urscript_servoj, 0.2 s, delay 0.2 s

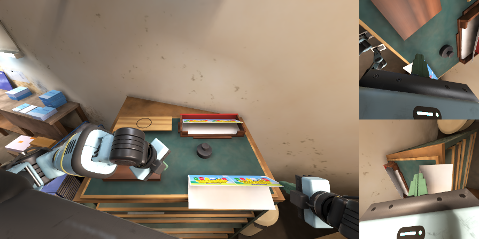R joints 68 74 -79 140 27 -59 -24, 411 -260 959, 66 17 -73, -71 -18 -68, 0. L joints 59 44 -56 140 49 -96 -44, 365 141 980, 36 -20 -91, 78 -46 42, 0. Torso joints 491. Base. Head 15 41. Camera 130 22 1422, 73 19 -66, 26 -97 0
servoj([1.1822, 1.2862, -1.3786, 2.4356, 0.4631, -1.0272, -0.4188]) # right
rq_move(255) # right
servoj([1.0278, 0.7661, -0.9795, 2.4358, 0.8523, -1.6809, -0.7632]) # left
rq_move(255) # left
set_torso([0.491])
set_base([0.000, 0.000, 0.0000])
set_head([0.2586, 0.7200])

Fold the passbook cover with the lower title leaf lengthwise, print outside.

servoj([0.8528, 1.3204, -1.4217, 2.4050, -0.3545, -0.8736, 0.0110]) # right
servoj([1.0280, 0.4870, -1.1549, 2.2755, 0.6454, -1.7240, -0.6846]) # left
